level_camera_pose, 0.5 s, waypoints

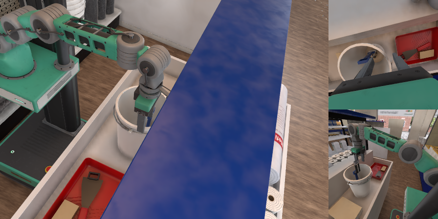R 73 727 549, 4 100 -3, -37 -1 -93, 65. Camera 1019, 15 76 64, 98 -19 0
R518682387504600497463499407065

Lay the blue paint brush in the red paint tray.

R525685404500600500462500407065
